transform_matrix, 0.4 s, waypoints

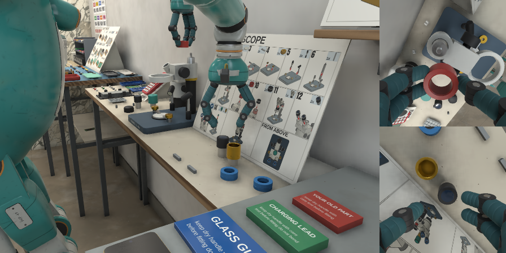R 449 -336 92, -1 -1 -100, -78 63 0, 44, tips 0 -32 145, 12 30 146, -12 30 146. L 517 14 258, 0 1 -100, -89 -45 -1, 30, tips 0 23 144, 12 -23 146, -12 -24 146. Base. Camera 34 -898 305, 46 83 -31, 87 -49 0
right matrix: -0.629 -0.777 -0.006 0.449 -0.777 0.629 -0.009 -0.336 0.010 -0.001 -1.000 0.092; gripper: 0.044; thumb: 0.000 -0.032 0.145; index: 0.012 0.030 0.146; middle: -0.012 0.030 0.146
left matrix: 0.448 -0.894 0.003 0.517 -0.894 -0.448 0.007 0.014 -0.005 -0.006 -1.000 0.258; gripper: 0.030; thumb: 0.000 0.023 0.144; index: 0.012 -0.023 0.146; middle: -0.012 -0.024 0.146
base: 0.000 0.000 0.000

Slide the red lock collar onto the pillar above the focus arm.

right matrix: -0.629 -0.777 -0.005 0.449 -0.777 0.629 -0.008 -0.336 0.009 -0.001 -1.000 0.093; thumb: 0.000 -0.031 0.145; middle: -0.012 0.030 0.147
left matrix: 0.448 -0.894 0.023 0.532 -0.894 -0.448 0.006 -0.003 0.005 -0.023 -1.000 0.254; gripper: 0.015; thumb: 0.000 -0.006 0.132; index: 0.012 0.000 0.138; middle: -0.012 0.000 0.137
